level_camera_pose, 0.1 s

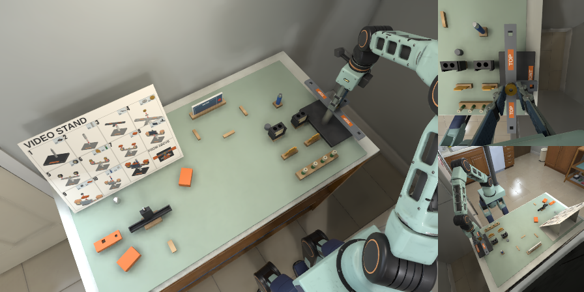R 419 829 620, -1 100 -1, 71 2 71, 28. Base. Camera 987, 0 88 47, 100 0 0
R605707405499600499571502571028 B500500500

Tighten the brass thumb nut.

R604707405499600499595501532000
